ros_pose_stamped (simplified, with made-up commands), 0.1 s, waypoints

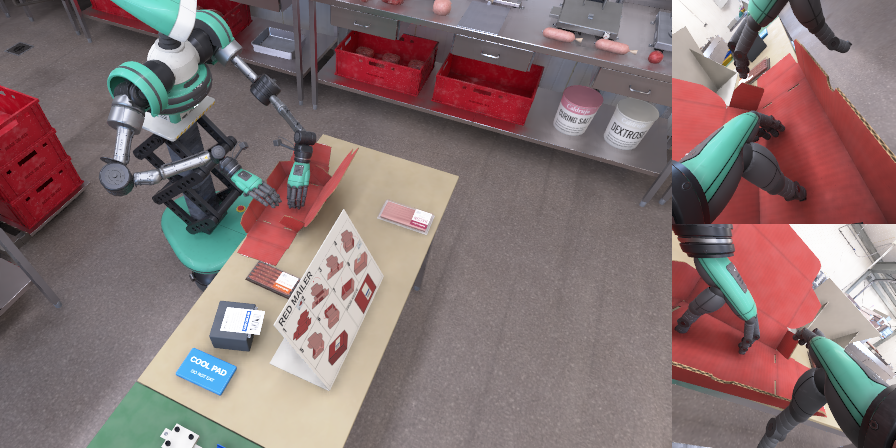R 503 -221 868, 34 -5 -94, 93 -13 34, 96, tips 15 -36 106, 21 130 107, 4 130 108, -13 131 104, -31 125 83. L 570 -105 816, 2 -2 -100, -20 98 -2, 90, tips 15 8 124, 21 -99 125, 5 -96 125, -13 -100 122, -28 -99 105. Base. Camera 1221 -1162 2119, -27 59 -77, 90 43 1
right_pose: {position: {x: 0.5028, y: -0.2214, z: 0.8682}, orientation: {x: 0.744, y: 0.645, z: 0.113, w: 0.131}}
right_gripper: {position: 0.0960}
right_thumb: {thumb_x: 0.0152, thumb_y: -0.0365, thumb_z: 0.1061}
right_index: {index_x: 0.0210, index_y: 0.1301, index_z: 0.1067}
right_middle: {middle_x: 0.0039, middle_y: 0.1304, middle_z: 0.1081}
right_ring: {ring_x: -0.0126, ring_y: 0.1309, ring_z: 0.1041}
right_little: {little_x: -0.0310, little_y: 0.1251, little_z: 0.0830}
left_pose: {position: {x: 0.5697, y: -0.1049, z: 0.8156}, orientation: {x: -0.100, y: 0.995, z: -0.009, w: 0.007}}
left_gripper: {position: 0.0904}
left_thumb: {thumb_x: 0.0152, thumb_y: 0.0078, thumb_z: 0.1238}
left_index: {index_x: 0.0211, index_y: -0.0992, index_z: 0.1255}
left_middle: {middle_x: 0.0048, middle_y: -0.0960, middle_z: 0.1245}
left_ring: {ring_x: -0.0130, ring_y: -0.0997, ring_z: 0.1218}
left_little: {little_x: -0.0282, little_y: -0.0993, little_z: 0.1051}
base: {forward: 0.0000, left: 0.0000, turn_left: 0.000}

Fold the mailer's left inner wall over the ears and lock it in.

right_pose: {position: {x: 0.5064, y: -0.2230, z: 0.8761}, orientation: {x: 0.757, y: 0.636, z: 0.095, w: 0.113}}
right_index: {index_x: 0.0210, index_y: 0.1300, index_z: 0.1068}
right_middle: {middle_x: 0.0039, middle_y: 0.1306, middle_z: 0.1080}
right_little: {little_x: -0.0306, little_y: 0.1253, little_z: 0.0832}
left_pose: {position: {x: 0.5694, y: -0.1008, z: 0.7972}, orientation: {x: -0.101, y: 0.995, z: -0.001, w: 0.000}}
left_thumb: {thumb_x: 0.0152, thumb_y: 0.0039, thumb_z: 0.1248}
left_index: {index_x: 0.0216, index_y: -0.0993, index_z: 0.1255}
left_middle: {middle_x: 0.0038, middle_y: -0.1035, middle_z: 0.1265}
left_ring: {ring_x: -0.0129, ring_y: -0.0993, ring_z: 0.1217}
left_little: {little_x: -0.0281, little_y: -0.0995, little_z: 0.1051}
base: {forward: 0.0001, left: 0.0001, turn_left: 0.000}
